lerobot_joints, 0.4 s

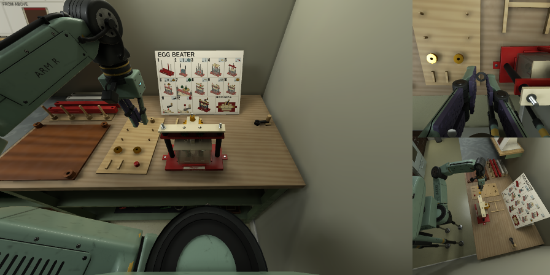R joints -90 112 65 106 -119 -106 -24, 580 215 181, 0 0 -100, -1 -100 0, 15. Torso joints 597. Base. Head 0 48. Camera 235 0 475, 67 0 -74, 0 -100 0
{"j1.pos": -90.4, "j2.pos": 111.7, "j3.pos": 65.1, "j4.pos": 106.2, "j5.pos": -118.5, "j6.pos": -105.8, "j7.pos": -24.0, "grip.pos": 12, "t1.pos": 597.3, "forward.pos": 0.0, "left.pos": 0.0, "turn_left.pos": 0.0, "pan.pos": 0.0, "tilt.pos": 48.1}

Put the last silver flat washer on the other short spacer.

{"j1.pos": -79.4, "j2.pos": 113.9, "j3.pos": 59.7, "j4.pos": 106.4, "j5.pos": -123.3, "j6.pos": -109.2, "j7.pos": -39.1, "grip.pos": 5, "t1.pos": 597.1, "forward.pos": -0.1, "left.pos": 0.0, "turn_left.pos": 0.0, "pan.pos": 0.0, "tilt.pos": 48.1}
